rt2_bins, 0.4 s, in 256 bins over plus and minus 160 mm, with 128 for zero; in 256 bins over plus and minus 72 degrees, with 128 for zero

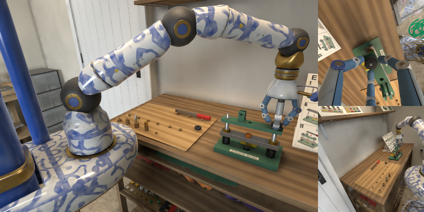R 542 -377 158, 0 0 -100, -73 69 0, 38, tips 0 -27 147, 23 13 146, -24 13 147. Base. Camera -104 -559 464, 59 72 -38, 76 -65 -6

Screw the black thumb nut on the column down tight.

0 128 128 127 128 128 116 209 128 130 128 123 125 128 133 126 128 128 128 128
